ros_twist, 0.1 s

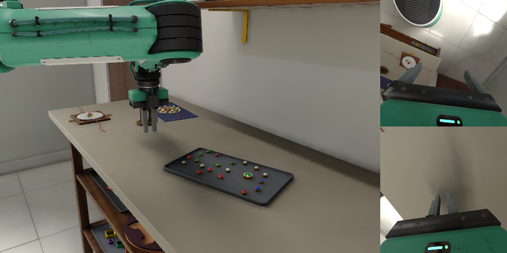R 560 -217 851, 0 0 -100, 93 -38 0, 17. L 426 391 1112, 0 0 -100, 0 100 0, 110. Base. Camera -57 -948 1174, 70 64 -32, 67 -74 0

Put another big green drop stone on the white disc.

right_twist: {linear: {x: 0.001, y: -0.244, z: -0.002}, angular: {x: 0.01, y: 0.00, z: 0.21}}
right_gripper: {position: 0.017}
left_twist: {linear: {x: 0.000, y: -0.003, z: 0.001}, angular: {x: 0.00, y: 0.00, z: 0.00}}
left_gripper: {position: 0.110}
cmd_vel: {linear: {x: 0.000, y: 0.000}, angular: {z: 0.00}}
